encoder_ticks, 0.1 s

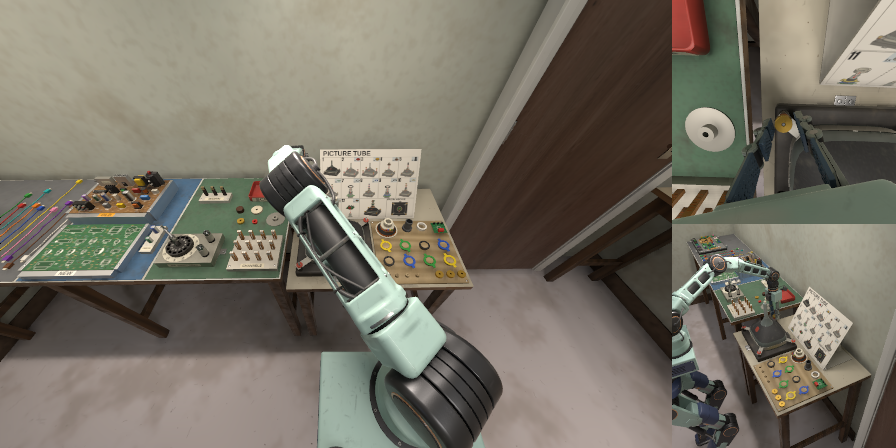R joints -40 69 -34 58 37 62 169, 625 269 77, 0 1 -100, 31 -95 0, 37. Torso joints 327. Base. Camera -2 135 752, 66 0 -75, 0 -100 0
1593,2832,1658,2713,2467,2753,3970,37,327,0,0,2048

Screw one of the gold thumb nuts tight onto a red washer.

1604,2826,1682,2712,2442,2748,3850,37,327,0,0,2048
